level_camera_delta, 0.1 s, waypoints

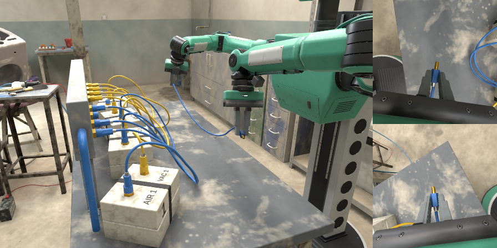R -68 325 1405, -17 93 33, 98 17 5, 15. L 163 329 777, -4 95 -31, -100 -6 -6, 15. Base. Camera 1270, 0 36 93, 100 1 0

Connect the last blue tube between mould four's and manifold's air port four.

R473443466473518511485 L450441513504528506485 B500500500
